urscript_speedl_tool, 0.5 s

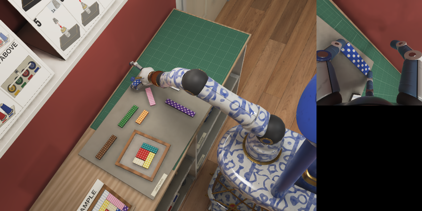R -237 1399 994, -58 58 57, 41 -39 82, 117, tips 0 -69 147, 55 32 148, -57 35 147. Base. Camera 1447, -8 86 50, 100 9 0

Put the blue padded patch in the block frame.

speedl(in_tool([0.049, -0.045, -0.085, 0.05, 0.02, -0.04]), a=5)
rq_move(53)
set_thumb([0.000, 0.000, 0.000])
set_index([0.000, -0.001, -0.002])
set_middle([0.000, 0.000, 0.000])
set_base([0.000, 0.000, 0.000])
